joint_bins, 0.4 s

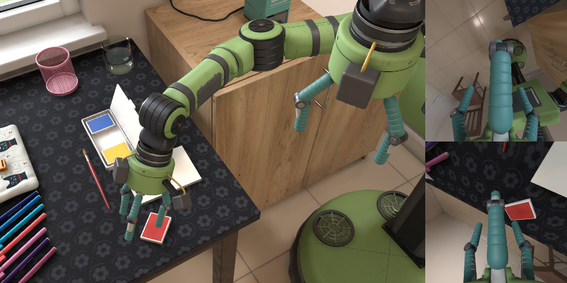R joints 84 28 -79 54 83 -65 69, 710 -193 55, 43 22 -88, -60 -66 -46, 72. L joints 139 -7 -116 33 143 -115 41, 468 7 389, 0 0 -100, 0 -100 0, 102. Torso joints 544. Camera 790 227 792, -32 -55 -77, -86 50 0

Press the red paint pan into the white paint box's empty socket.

123 129 137 123 144 120 118 181 128 128 128 128 128 128 128 255 128
